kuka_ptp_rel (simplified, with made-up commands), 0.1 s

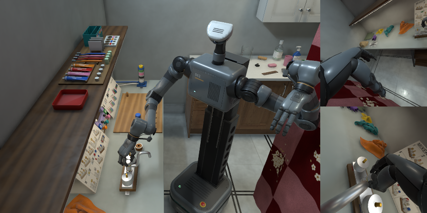R joints 24 29 -37 98 12 -71 47, 616 -138 126, 0 1 -100, 100 -1 0, 24, tips 16 27 123, 25 66 125, 6 68 125, -13 42 57. L joints -24 67 89 135 107 -114 23, 266 441 545, 0 0 -100, -100 0 0, 96, tips 17 13 122, 29 -106 123, 6 -107 125, -18 -107 121. Torso joints 775. Base. Camera 1124 593 1158, -58 -56 -60, -69 72 0

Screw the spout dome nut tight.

R: PTP_REL {A1 -0.05, A2 0.08, A3 -0.01, A4 0.12, A5 0.01, A6 -0.02, A7 0.04}
R: GRIP(8.8)
L: PTP_REL {A1 0.03, A2 -0.02, A3 0.11, A4 0.05, A5 0.09, A6 -0.07, A7 0.05}
